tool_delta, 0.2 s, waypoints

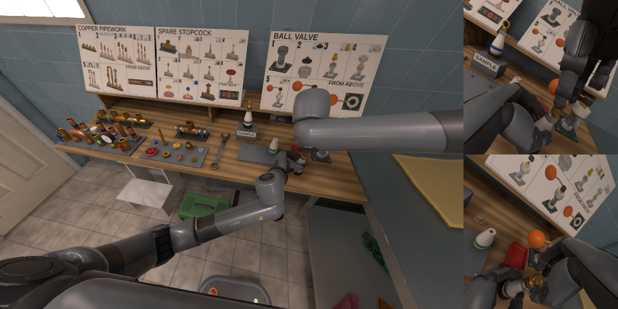R 260 371 385, 17 98 -11, 61 -2 79, 28, tips 16 25 123, 26 69 125, 6 69 125, -13 40 67. L 258 443 384, 89 38 24, 26 0 -96, 21, tips 17 -27 123, 25 -63 125, 6 -66 124, -13 -42 57. Camera 514, 0 73 69, 100 0 0

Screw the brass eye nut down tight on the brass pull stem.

R499499501490507447499t500499500i500500500m500500500r500500500 L497499502500499500485t503471489i499516494m500514494r500501501
